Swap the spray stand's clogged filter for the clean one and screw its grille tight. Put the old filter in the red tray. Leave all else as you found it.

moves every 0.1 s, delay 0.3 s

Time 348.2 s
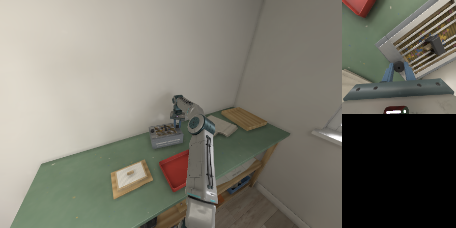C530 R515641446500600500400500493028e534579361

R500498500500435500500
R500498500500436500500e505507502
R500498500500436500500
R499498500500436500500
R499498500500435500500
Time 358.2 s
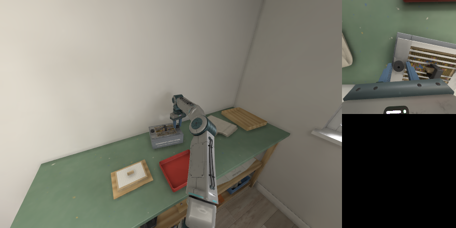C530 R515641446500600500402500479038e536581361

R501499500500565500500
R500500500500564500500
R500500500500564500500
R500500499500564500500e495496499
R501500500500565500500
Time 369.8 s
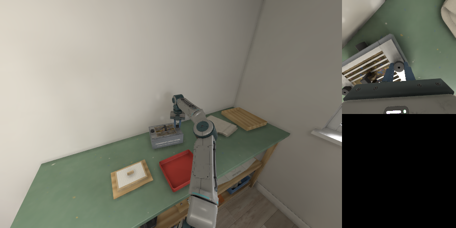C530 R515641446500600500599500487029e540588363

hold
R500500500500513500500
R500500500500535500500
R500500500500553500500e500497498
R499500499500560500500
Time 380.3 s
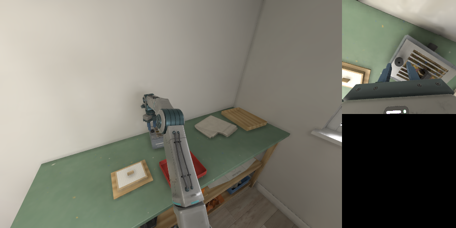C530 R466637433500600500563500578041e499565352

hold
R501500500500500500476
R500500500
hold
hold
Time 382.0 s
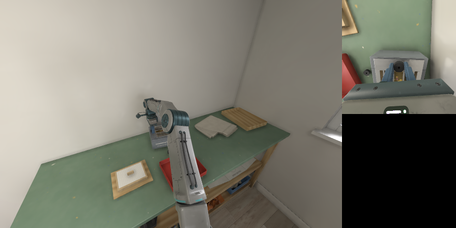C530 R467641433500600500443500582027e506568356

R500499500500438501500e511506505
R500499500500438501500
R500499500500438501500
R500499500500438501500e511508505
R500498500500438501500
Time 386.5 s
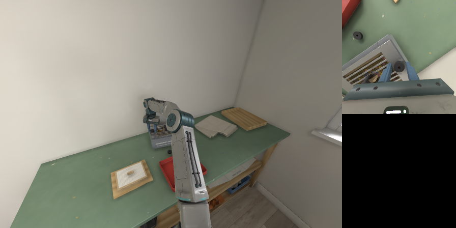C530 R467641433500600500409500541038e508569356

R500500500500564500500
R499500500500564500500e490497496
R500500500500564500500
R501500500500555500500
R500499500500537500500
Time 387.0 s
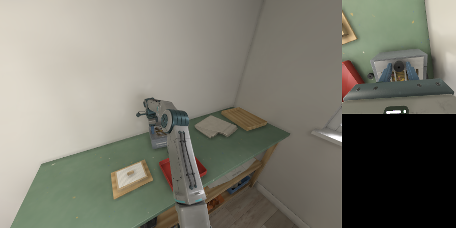C530 R467641433500600500508500600038e503566354

R500500500500519500479
hold
R500500500
R500500500500500500500
R500500500500488500500
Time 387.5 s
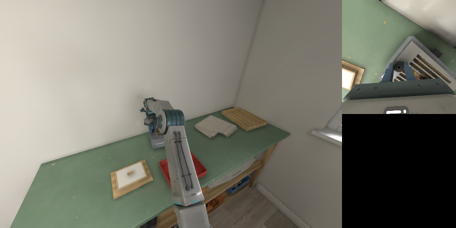C530 R467641433500600500552500585027e500566353

R500500500500465500500
R500500500500447500500e512503505
R500500500500440500500
R500500500500439500500
R500500500500439500500
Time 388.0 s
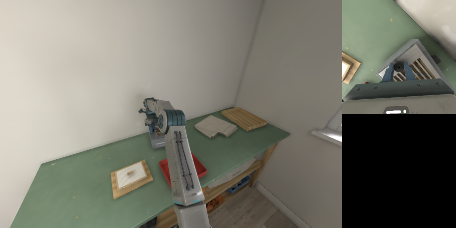C530 R467641433500600500514500599027e502566354

R500500500500439500500
R500500500500439500500e512506505
R500500500500439501500
R500500500500440501500
R500500500500440501500
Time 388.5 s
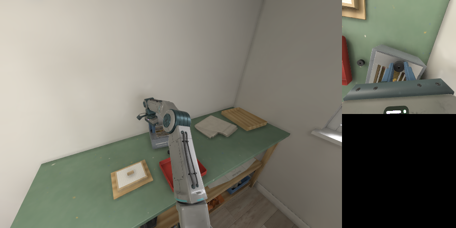C530 R467641433500600500421500561027e507569356

R500500500500439501500
R500500500500439501500e511508505
R500500500500439501500
R500500500500440501500
R500499500500440500500
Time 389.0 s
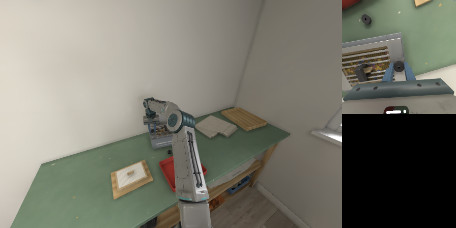C530 R467641433500600500413500451027e512571358

R500499500500439500500e510509506
R500499500500439500500
R500499500500439500500
R500499500500439500500
R500499500500439500500
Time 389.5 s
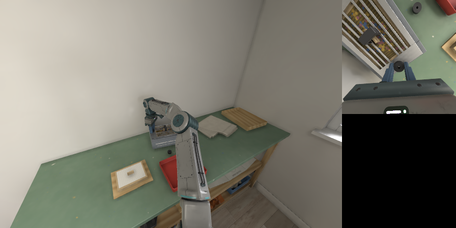C530 R467641433500600500489500401027e516576361

R500499500500440500500e507510505
R500499500500440500500
R500499500500439500500
R500499501500439500500
R500499501500439500500
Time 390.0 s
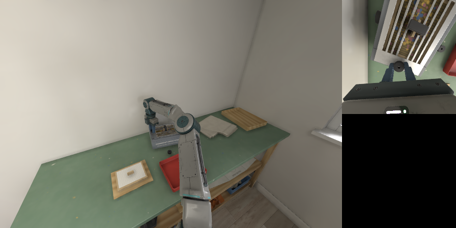C530 R466641433500600500587500450027e519580363

R500499501500452500500e504509503
R500499501500474500500
hold
hold
hold
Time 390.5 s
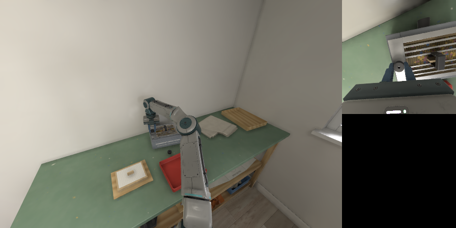C530 R467641433500600500597500524027e521583364

R500499501500501500511
hold
R500500500
hold
R500501499500513500500
R500500500500537500500
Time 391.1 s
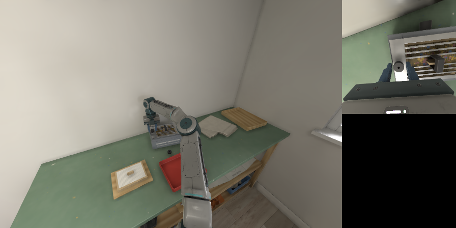C530 R467641433500600500597500523038e521583364

R500499500500556500500
R500499500500564500500e495492496
R500500499500565500500
R500500500500565500500
R500499500500564500500e494492497
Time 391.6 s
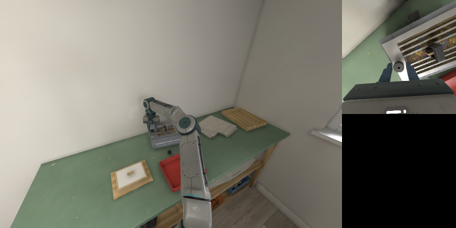C530 R467641433500600500591500459038e519580363

R500500500500564500500
R500501500499564500500
R500500499499565500500
R500499500500565500500e494492496
R500499499500564500500
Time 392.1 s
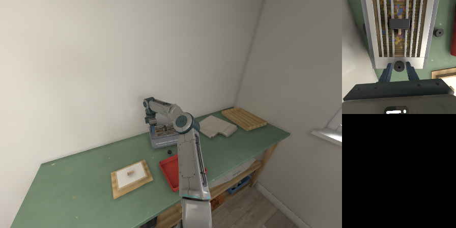C530 R467641433500600500503500400038e516576361

R500500500500564500500
R500500500500564500500
R500500500500564500500e492494496
R500499500500564500500
R500500500499565500500
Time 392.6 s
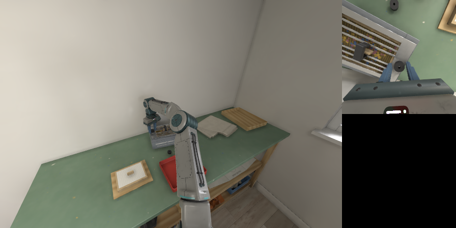C530 R467641433500600500411500454038e512572359

R500500500499565500500
R500500500500564500500e491495496
R500500500500564499500
R500500499500564500500
R500499500500565500500
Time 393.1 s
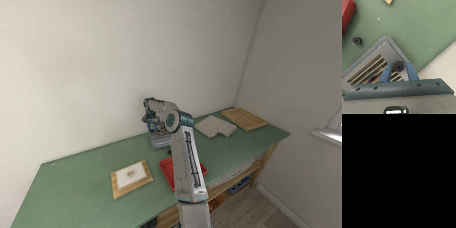C530 R467641433500600500420500560038e507569356

R501499500500565500500e491496496
R500500500500564500500
R500501500500554500500
R500499500500536500500
R500499500500519499479
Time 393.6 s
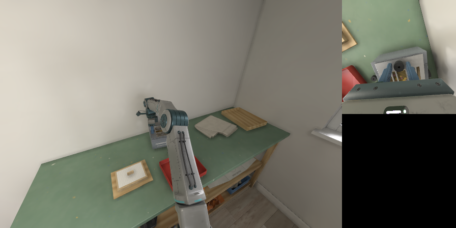C530 R467640433500600500520500598038e502566354

hold
R500500499500502500500
hold
hold
R500500500
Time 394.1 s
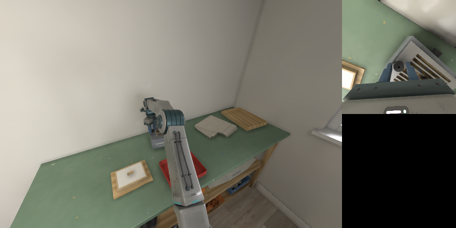C530 R467640433500600500552500585038e500566353

R500500500500487500500
R500500500500464500500
R500500500500447500500e512504506
R500500500500440500500
R500500500500439500500
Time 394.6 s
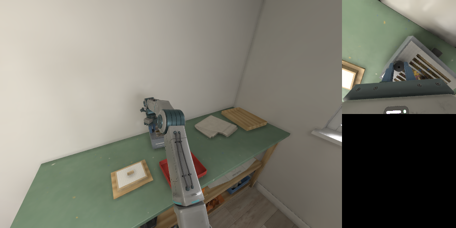C530 R467640433500600500542500591027e501566353

R500500500500439501500
R500500500500440501500
R500500500500440500500e511506505
R500500500500439500500
R500500500500439500500
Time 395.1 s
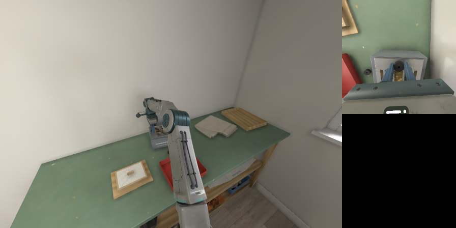C530 R467640433500600500444500583027e506568356

R500500500500439501500
R500500500500439501500e511507505
R500500500500439500500
R500500500500440500500
R500500500500440501500
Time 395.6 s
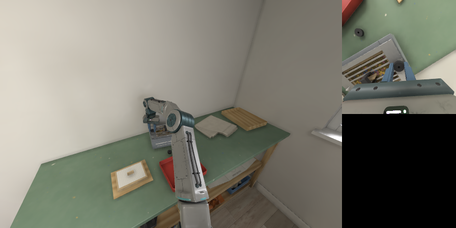C530 R467640433500600500400500491027e511571358

R500500500500439500500e510508506
R500500500500439500500
R501500500500439500500
R501500500500440500500
R501500500500440500500e507510505
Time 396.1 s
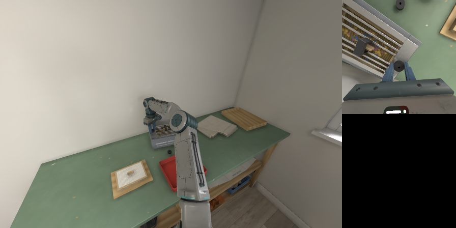C530 R467641433500600500459500409027e515575360

R501500500500439500500
R501500500500439500500
R500500501500439500500
R500500501500439500500e505509504
R500500501500439500500
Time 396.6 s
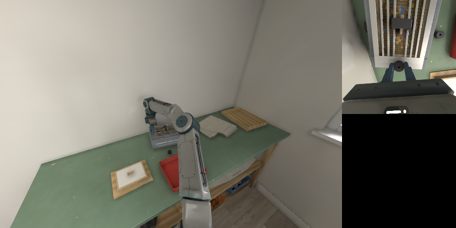C530 R467640433500600500567500426027e519578362

R500500501500440500500
R500500501501452500500
R500500501500474500500
hold
hold
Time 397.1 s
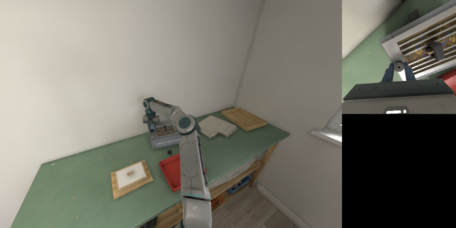C530 R467641433500600500599500516027e520582364

hold
R500500501501501500511
hold
hold
hold
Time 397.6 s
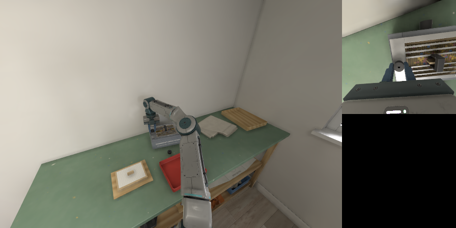C530 R467641433500600500597500524033e520582364

R499499500500513500500e501502500
R500499500500537500500
R500500500500556500500
R500499499500563500500
R500500499500564500500e496493496
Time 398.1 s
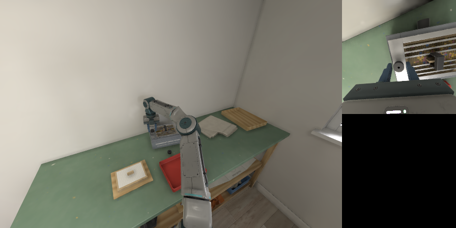C530 R467640433500600500600500491038e520582364

R500500500500565500500
R500501500500565501500
R500499500500565500500
R500499500500564500500e494493497
R500500500499564500500
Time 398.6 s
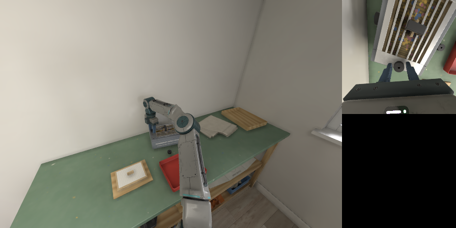C530 R467640433500600500535500406038e518577362

R500501500499564500500
R500500500500565500500
R499499499500565500500
R500499499500564500500e493493496
R500500500500564500500
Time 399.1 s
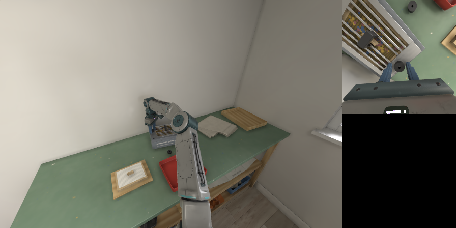C530 R467640433500600500431500428038e514573360

R500501500500564500500
R500500500500564500500
R501500500499564500500e492495496
R500499500500565500500
R500500500500565500500
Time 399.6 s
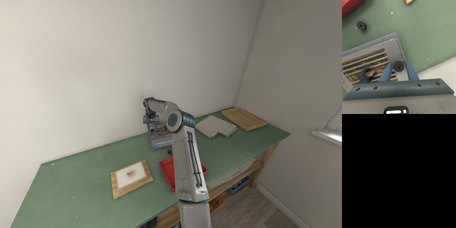C530 R467640433500600500402500519038e509569357

R499500499500564500500e490496496
R500500500500564500500
R501500500500564500500
R500500500500565500500
R500500500500555500500
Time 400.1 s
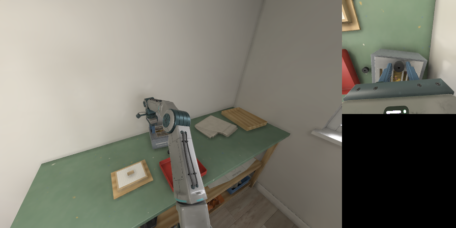C530 R467640433500600500486500599038e504567355

R500500500500537500500e496499499
R500499500500518500479
R501500500500507500500
hold
hold
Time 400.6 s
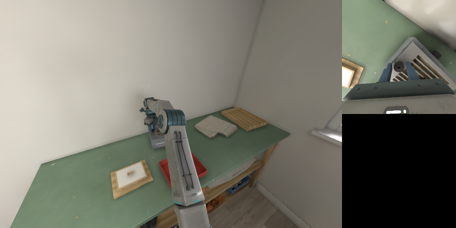C530 R467640433500600500552500585027e501566353

R500500500500487500500
R500500500500465500500
R500500500500447500500
R500500500500440500500
R500500500500439500500
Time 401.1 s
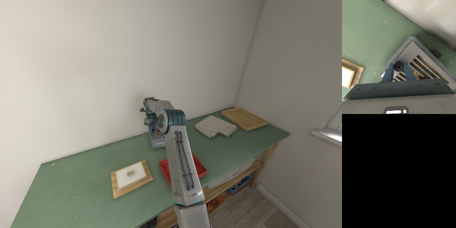C530 R467640433500600500525500597027e501566354

R500500500500439500500e512505506
R500500500500439500500
R500499500500439501500
R500499500500439500500
R500499500500440500500e511507505
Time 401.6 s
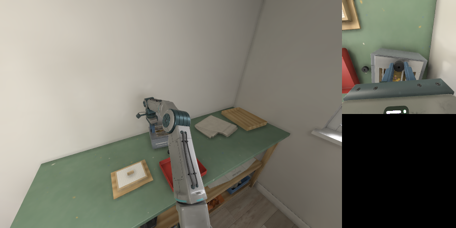C530 R467640433500600500435500576027e506568356

R500499500500440501500
R500499500500439500500
R500499500500439500500
R500499500500439501500
R500499500500439500500e510508505
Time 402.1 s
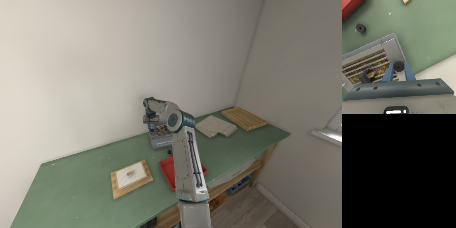C530 R467640433500600500402500481027e511571358

R500499500500439500500
R500499500500440501500
R500499500500440500500
R501499500500439500500
R501499500500439500500e507510505
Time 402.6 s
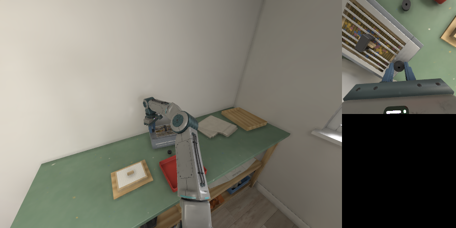C530 R467640433500600500468500405027e515575360

R501499500500439500500
R501498500500440500500
R500498500500440500500
R500498501500439500500e505509504
R500498501500439500500
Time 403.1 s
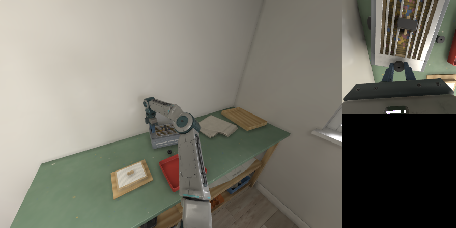C530 R467640433500600500567500426027e519578362

R500498501500439500500
R500498501500452500500
R500498501500474500500
hold
hold
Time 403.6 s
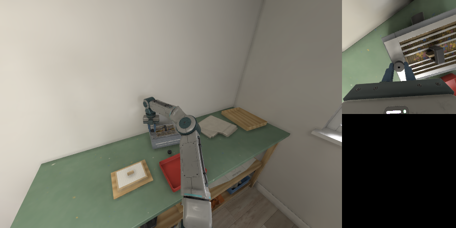C530 R467640433500600499598500521027e520582364

hold
R500498501501501501511
hold
R500499500500500500500
hold
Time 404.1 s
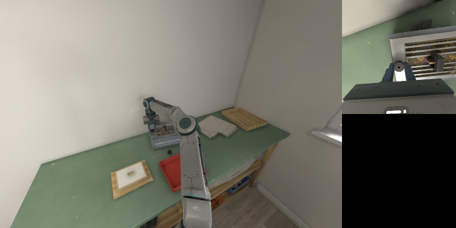C530 R467640433500600500597500523038e521582364

R499501499500513500500e500501501
R500500499500536500500
R500500500500553500500
R499500500500560500500
R500500500500561500500e496494497
